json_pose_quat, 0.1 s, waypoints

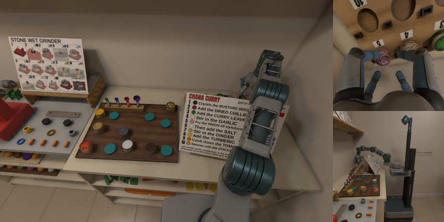R 773 -269 956, 24 -8 -97, 83 53 16, 68, tips 0 -43 157, 44 0 157, 0 44 157, -44 0 158. Base. Head 5 48. Camera 18 169 1566, 67 6 -74, 9 -100 0
{"arm": {"position": [0.773, -0.269, 0.956], "rotation": [0.125, 0.484, 0.866, 0.024], "gripper": 0.068, "thumb": [0.000, -0.043, 0.157], "index": [0.044, 0.000, 0.157], "middle": [0.000, 0.044, 0.157], "ring": [-0.044, 0.000, 0.158]}, "base": [0.000, 0.000, 0.000], "head": [0.089, 0.837]}

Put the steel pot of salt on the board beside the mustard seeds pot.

{"arm": {"position": [0.762, -0.167, 0.982], "rotation": [0.113, 0.442, 0.890, 0.021], "thumb": [0.000, -0.042, 0.157]}, "base": [0.000, 0.000, 0.001], "head": [0.087, 0.836]}
